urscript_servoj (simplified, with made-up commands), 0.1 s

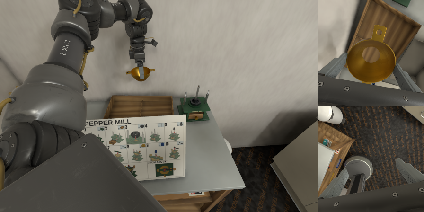R joints 129 43 -126 102 -77 26 143, 515 -368 1165, 0 0 -100, 0 -100 0, 110. L joints 120 49 -134 62 -82 26 62, 548 580 1122, 0 0 -100, -58 -82 0, 104. Torso joints 820. Base. Head 42 44. Camera 112 56 1519, 53 48 -70, 67 -74 0
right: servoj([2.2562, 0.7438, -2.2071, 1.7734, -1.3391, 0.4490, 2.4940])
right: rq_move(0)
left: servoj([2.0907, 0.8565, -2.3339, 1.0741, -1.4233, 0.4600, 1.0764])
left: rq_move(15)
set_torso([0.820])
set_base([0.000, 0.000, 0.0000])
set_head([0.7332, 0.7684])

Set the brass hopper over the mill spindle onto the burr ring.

right: servoj([2.2577, 0.7441, -2.2061, 1.7776, -1.3398, 0.4480, 2.4976])
left: servoj([2.0942, 0.8599, -2.3331, 1.0787, -1.4242, 0.4576, 1.0773])
left: rq_move(38)
set_base([0.000, 0.000, -0.1102])
